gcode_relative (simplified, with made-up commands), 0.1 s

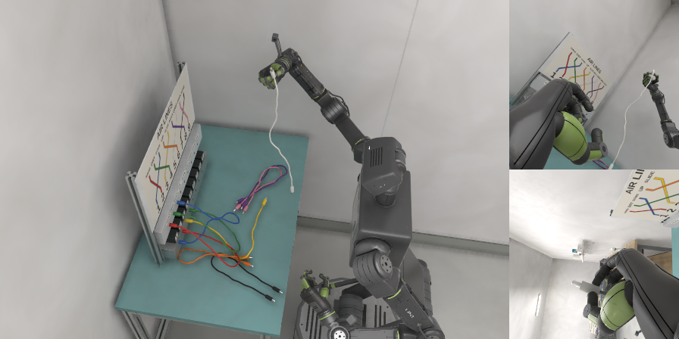R 439 -316 663, -35 82 46, 82 51 -27, 2, tips 18 34 107, 19 56 108, 7 45 63, -10 43 55, -22 42 51. L 209 180 249, 8 -99 9, -87 -11 -49, 17, tips 17 -25 106, 17 -69 108, 6 -44 75, -10 -40 66, -21 -39 59. Base. Camera 249 991 1746, 13 -63 -77, -98 -18 -2

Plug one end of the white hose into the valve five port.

T1 G91 G1 X-1.0 Y8.2 Z-8.7 A-1.5 B0.0 C1.3 S0.0
T1 M100 (thumb) -1.0 -5.0 3.0
T1 M100 (index) -1.0 3.0 4.0
T1 M100 (middle) 0.0 1.0 -1.0
T1 M100 (ring) -0.9 0.9 -0.8
T1 M100 (little) -0.3 1.1 -1.2
T2 G91 G1 X0.0 Y0.0 Z0.0 A0.0 B0.0 C0.0 S17.0
